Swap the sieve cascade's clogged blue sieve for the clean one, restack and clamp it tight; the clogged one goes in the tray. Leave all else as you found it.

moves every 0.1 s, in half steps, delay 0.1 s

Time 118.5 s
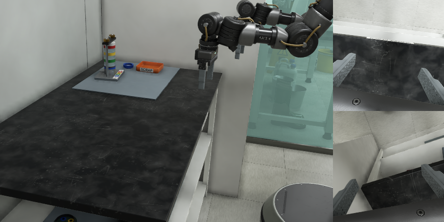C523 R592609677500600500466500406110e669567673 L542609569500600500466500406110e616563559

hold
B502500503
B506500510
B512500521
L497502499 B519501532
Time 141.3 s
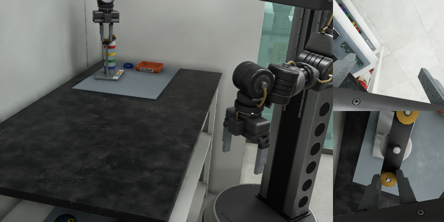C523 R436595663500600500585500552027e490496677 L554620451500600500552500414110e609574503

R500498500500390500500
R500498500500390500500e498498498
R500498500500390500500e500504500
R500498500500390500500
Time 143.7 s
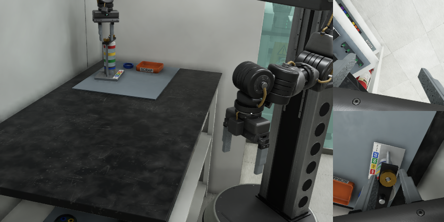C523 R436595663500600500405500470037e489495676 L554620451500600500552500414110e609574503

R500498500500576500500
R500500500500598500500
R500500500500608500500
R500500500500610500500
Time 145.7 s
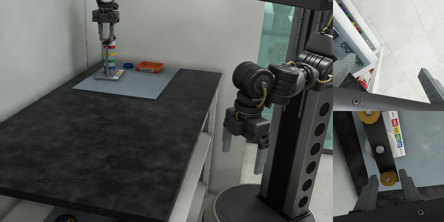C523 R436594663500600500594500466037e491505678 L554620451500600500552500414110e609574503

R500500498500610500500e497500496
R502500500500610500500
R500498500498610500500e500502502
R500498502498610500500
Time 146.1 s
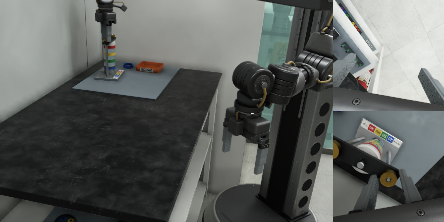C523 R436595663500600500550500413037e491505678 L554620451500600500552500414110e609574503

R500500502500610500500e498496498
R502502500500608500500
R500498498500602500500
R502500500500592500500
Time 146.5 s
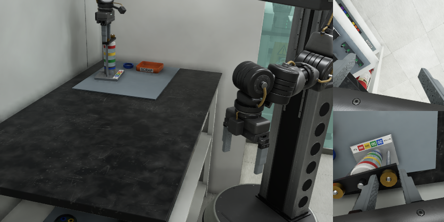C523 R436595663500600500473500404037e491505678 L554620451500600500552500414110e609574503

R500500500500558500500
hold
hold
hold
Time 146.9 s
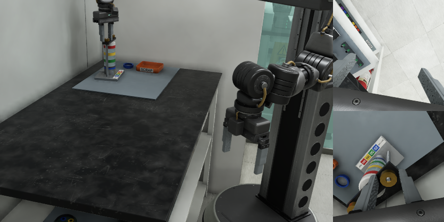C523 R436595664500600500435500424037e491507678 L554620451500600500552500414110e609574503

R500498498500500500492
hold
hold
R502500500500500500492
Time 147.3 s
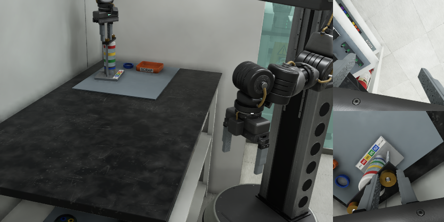C523 R436594663500600500434500424029e491507678 L554620451500600500552500414110e609574503

hold
R500500500
R500500500498486500492
R500500500498462500500
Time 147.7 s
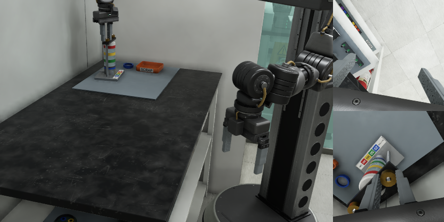C523 R436594663500600500435500424025e491507678 L554620451500600500552500414110e609574503

R500500500500436500500
R500500500500410500500e496482501
R500500500500396500500
R500500500500390500500
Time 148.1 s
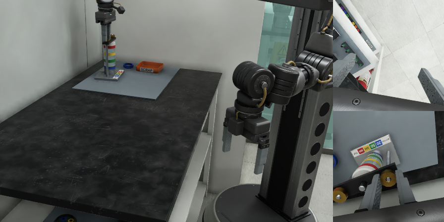C523 R436594663500600500482500402025e491505678 L554620451500600500552500414110e609574503

R500500500500390500500
R500500500500388500500
R500500500500390500500
R500500500500390500500
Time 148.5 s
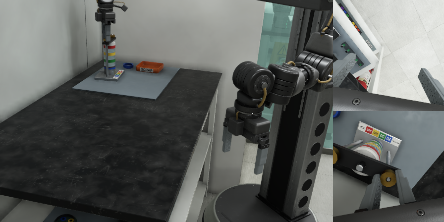C523 R436594663500600500558500419025e491503678 L554620451500600500552500414110e609574503

R500500500500390500500
R500500500500390500500e497480496
R500500500500390500500
R500500500500392500500
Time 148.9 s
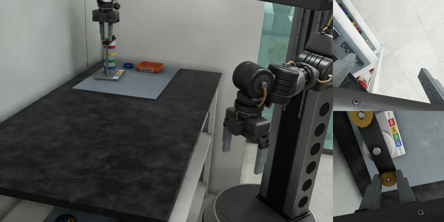C523 R436594663500600500599500485025e490500678 L554620451500600500552500414110e609574503

R500498500500392500500
R500498500500390500500
R500498500500390502500
R500498500500390502500
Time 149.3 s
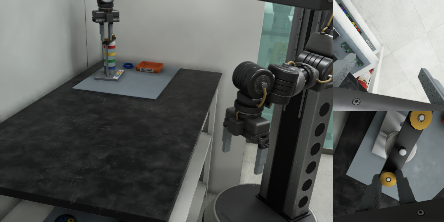C523 R436594663500600500580500560025e490497677 L554620451500600500552500414110e609574503

R500498500500390502500e498498502
R500498500500390500500e500506500
R500498500500390500500
R500498500500390500500e500500500
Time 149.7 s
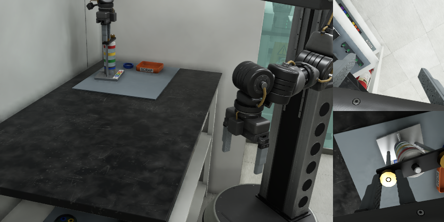C523 R436594663500600500513500599025e490496677 L554620451500600500552500414110e609573503

R500496500500390500500
R500496500500392500500e500500500
R500496500500390502500
R500496500500388500500e500504500
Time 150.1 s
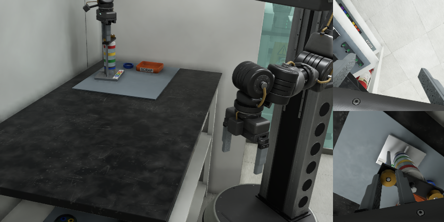C523 R436594663500600500438500579025e490495677 L554620451500600500552500414110e609574503

R500496500500388500500
R500496498500390500500e501498504
R500496498500394500500 Le502502500
R500496498498400500500e500490498
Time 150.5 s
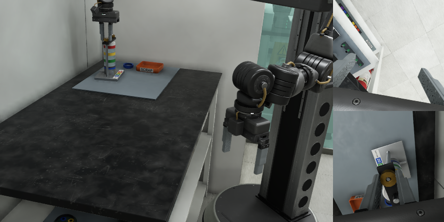C523 R436594663500600500400500501025e489495676 L554621452500600500551500414110e609575503

R500496500498426500500
R500496500500464500500
hold
hold
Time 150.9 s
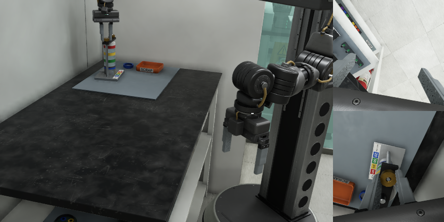C523 R436594663500600500406500467025e489494676 L554620451500600500552500414110e609574503

R500496500500500500511
hold
hold
R502498500
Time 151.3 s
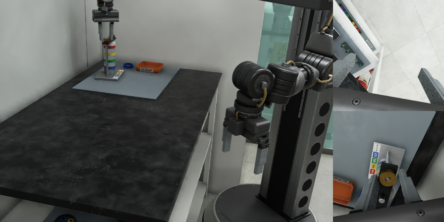C523 R436594663500600500406500467036e489494676 L554620451500600500552500414110e609574503

R502500500500504500500
R500500500500524500500
R500500502500550500500
R502500500500578500500
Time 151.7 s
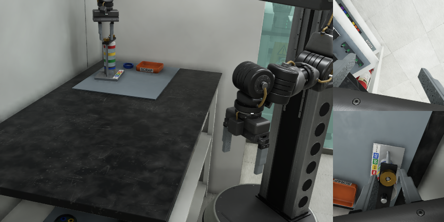C523 R436594663500600500402500478036e489494676 L554620451500600500552500414110e609574503

R502500500500598500500
R500500500500608500500
R500500500500610500500
R500500500500610500500
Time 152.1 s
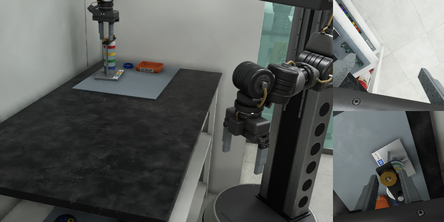C523 R436594663500600500412500547036e490497677 L554620451500600500552500414110e609574503

R500500500500610500500
R500500500500610500500
R502500500500608500500
R500500500500610500500
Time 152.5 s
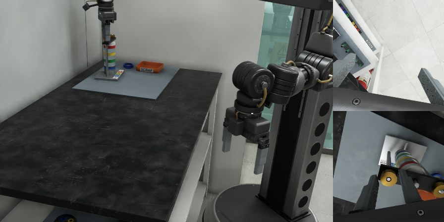C523 R436594663500600500472500596036e490500678 L554620451500600500552500414110e609574503

R500500500500610500500
R500500500500610500500
R500500500500610500500
R502500500500610500500
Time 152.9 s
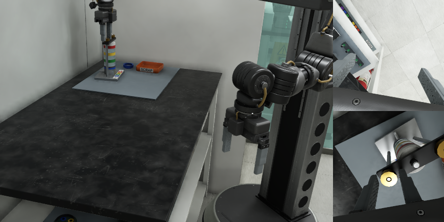C523 R436594663500600500559500581036e491504678 L554620451500600500552500414110e609574503

R502500500500608500500e498502500
R500500500500610500500
R500500500500610500500e498496498
R502500500500610498500
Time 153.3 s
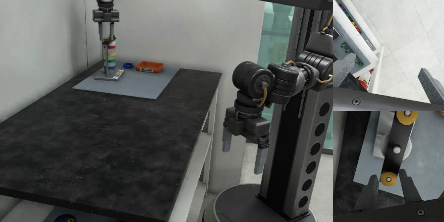C523 R436594663499600500597501525036e491505679 L554620451500600500552500414110e609574503

R500500500500610500500e502496500
R500500500500610500500
R500498500500608500500e502500500
R502500500500608500500
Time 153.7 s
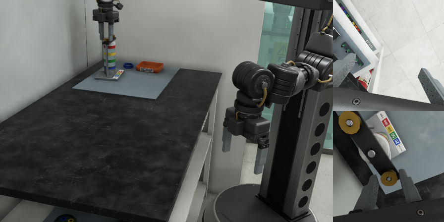C523 R436594663500600500580500440036e491505678 L554620451500600500552500414110e609574503

R500500500500610500500e498496498
R500500500500610500500
R500500500498610500500e500500502
R502502500498610500500
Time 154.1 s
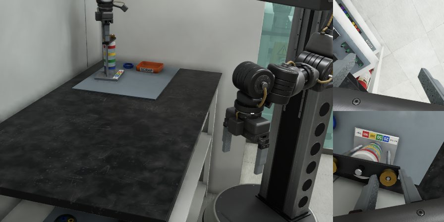C523 R436594663500600500522500402036e491505678 L554620451500600500552500414110e609574503

R502500502500608500500e500500502
R502500500500602500500
R500498500500590500500
R500500500500556500500
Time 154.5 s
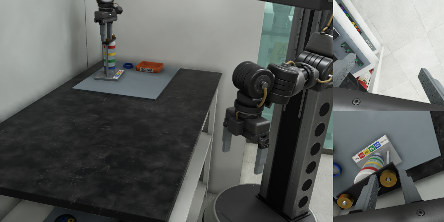C523 R436594663500600500448500414036e491505678 L554620451500600500552500414110e609574503

R500500500500522500500
R500500500
hold
hold
R500500500500500500492
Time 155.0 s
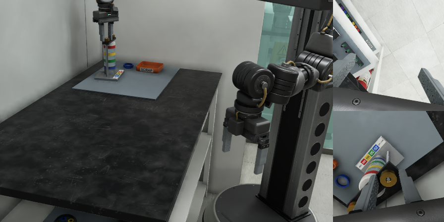C523 R436594663500600500434500424036e491507678 L554620451500600500552500414110e609574503

hold
hold
R502498500500498500492
hold
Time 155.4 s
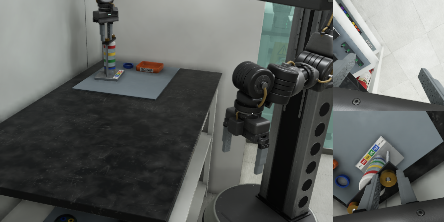C523 R436594663500600500435500424027e491507678 L554620451500600500552500414110e609574503

hold
R500498500500488500500
R500498500500464500492
R500498500500436500500e500488500
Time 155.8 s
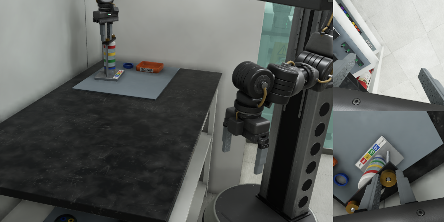C523 R436594663500600500440500420026e491506678 L554620451500600500552500414110e609574503

R500498500500410500500
R500498500500396500500
R500498500500390500500
R500498500500390500500
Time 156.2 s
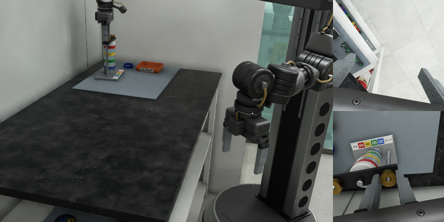C523 R436594663500600500502500400026e491504678 L554620451500600500552500414110e609574503

R500498500500390500500e498478498
R500498500500390500500
R500498500500390500500
R500498500500390500500
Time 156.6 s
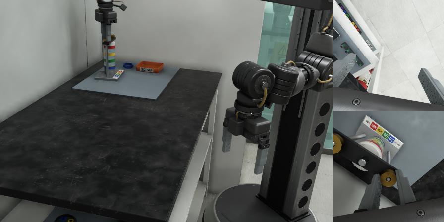C523 R436594663500600500573500432026e490501678 L554620451500600500552500414110e609574503

R500498500500390500500
R500498500500392500500
R500498500500390500500
R500498500500390500500
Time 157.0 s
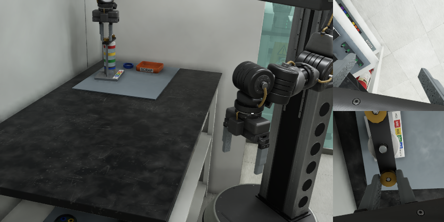C523 R436594663500600500600500504026e490498677 L554620451500600500552500414110e609574503

R500498500500390500500
R500498500500390500500
R500496500500390500500e502494500
R500496500500388500500
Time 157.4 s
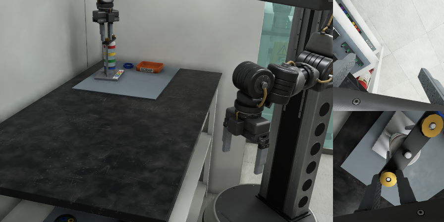C523 R436594663500600500567500575026e490496676 L554620451500600500552500414110e609574503

R500496500500390500500e500500500
R500496500500390502500
R500496500500390500500e498502500
R500496500500390500500
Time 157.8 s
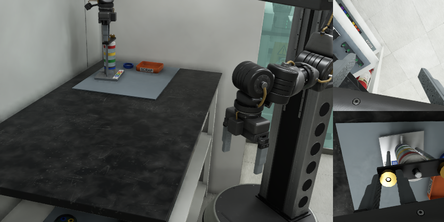C523 R436594663500600500492500600026e490495677 L554620451500600500552500414110e609574503

R500496500500392500500e500502502
R500496498500390500500
R500496500500390500500e500498500
R500496500498388500500e503500504
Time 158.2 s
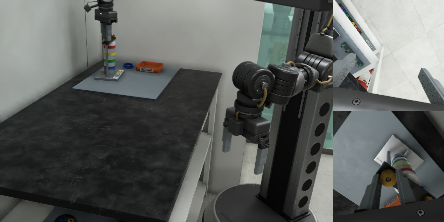C523 R436594663500600500418500557026e489495676 L554620451500600500552500414110e609574503

R500498500498388500500
R500500500500394500500
R500500498500400500500
R502498498500426500500
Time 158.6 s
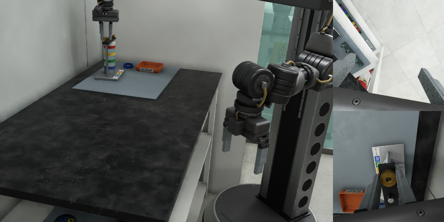C523 R436594663500600500401500483026e489493676 L554620451500600500552500414110e609574503

R500498500500462500500
hold
hold
hold
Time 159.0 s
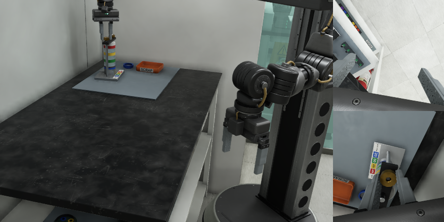C523 R436593663500600500406500467026e489493676 L554620451500600500552500414110e609574503

R502486500
R502472498500504502500
R503462483500524500500
R509462464500550500500
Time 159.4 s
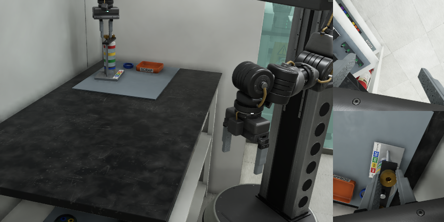C523 R436590663500600500405500469026e490491677 L554620451500600500552500414110e609574503

R517470428500576500500
R521482400500596500500
R525502387500606498500
R523522391500610498500
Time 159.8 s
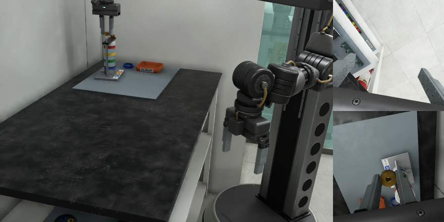C523 R440585644500600500407500536026e488490673 L554620451500600500552500414110e609574503

R518548410500612500500
R514570433500612500500
R509594456498612500500
R506610475498612500500
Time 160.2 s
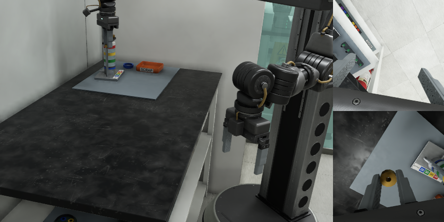C523 R443599628501600500462500593026e486503662 L554620451500600500552500414110e609574503

R502620489500610502500
R502626498500608502500
R500622500500600502500
R500610502500588500500
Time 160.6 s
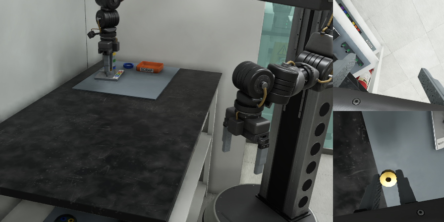C523 R444625627500600500537500593026e489522652 L554620451500600500552500414110e609574503

R500584500500562500500
R498558500500534502500
R498534500500514502500
R498520500
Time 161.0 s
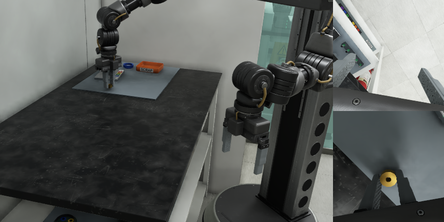C523 R444638627500600500564500577026e493533641 L554620451500600500552500414110e609574503

R498508502
hold
hold
hold
R498504500500500500517
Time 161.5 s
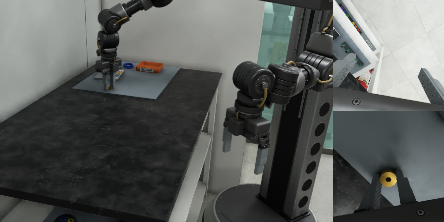C523 R444639627500600499564500577026e495536635 L554620451500600500552500414110e609574503

Re498500502
hold
hold
hold
